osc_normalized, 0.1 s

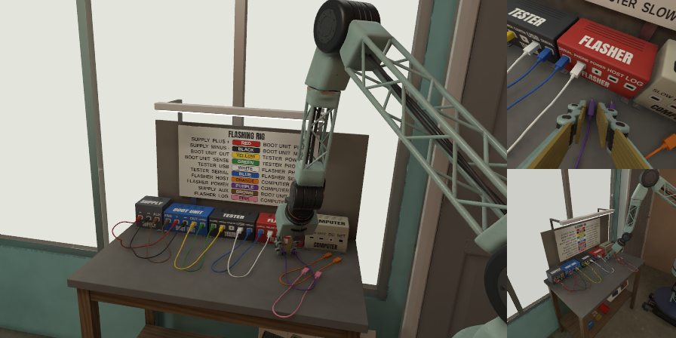R 477 -699 29, 20 -54 -82, -94 -34 0, 23. Camera 386 554 694, 16 -94 -28, -98 -18 4

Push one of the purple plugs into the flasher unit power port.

[0.000, 0.000, 0.000, 0.000, 0.000, 0.000, 0.85]
